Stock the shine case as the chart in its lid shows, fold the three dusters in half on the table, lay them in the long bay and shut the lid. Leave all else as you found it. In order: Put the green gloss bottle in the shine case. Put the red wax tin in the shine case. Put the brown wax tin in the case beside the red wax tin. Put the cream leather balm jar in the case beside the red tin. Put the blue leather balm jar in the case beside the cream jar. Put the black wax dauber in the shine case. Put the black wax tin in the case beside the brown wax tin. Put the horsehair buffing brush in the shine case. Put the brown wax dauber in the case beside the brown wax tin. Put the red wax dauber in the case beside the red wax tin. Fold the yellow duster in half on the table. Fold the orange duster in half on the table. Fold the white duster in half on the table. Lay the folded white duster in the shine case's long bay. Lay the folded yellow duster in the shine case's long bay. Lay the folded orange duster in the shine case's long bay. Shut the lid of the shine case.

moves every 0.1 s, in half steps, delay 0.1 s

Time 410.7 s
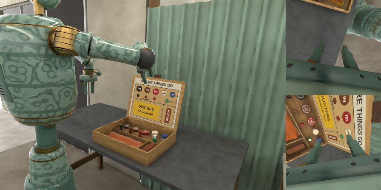C514 R509552557529587539552451570066e500515463 L409582561501600500442500418044e354504603

R535480572516500488500 L446508522
R532482564514500489500 L452508519
R527484555514500489500 L459506516
R523488546511500491500 L464504513500500500503
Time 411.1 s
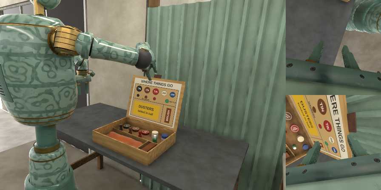C514 R517548572536580548547440565070e497515474 L398584566500600499442500418047e341504605

R518490534509500493500 L472504509
R513492523506500495503 L481504507
R506498511
R502500503502500499500 L497500500
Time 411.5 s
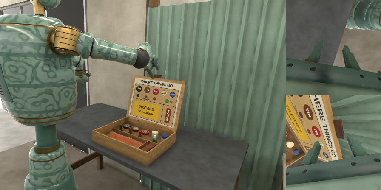C514 R521546581539575553544434560073e494515480 L391585568500600499442500418050e333505605

hold
L499498498
hold
hold
R500504503
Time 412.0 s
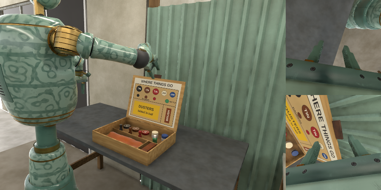C514 R521546581540574554544433560073e494516480 L391585568500600499442500418050e333505605

R499510506
R499514508500498500500
R501518512
R504522515
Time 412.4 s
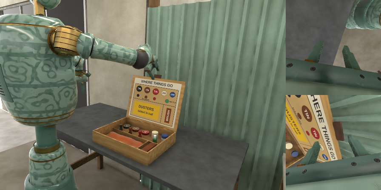C514 R521548582539574554544433560073e494516481 L391585568500600499442500418050e333505605

R508524517
R511524517
R512524516
R509522515
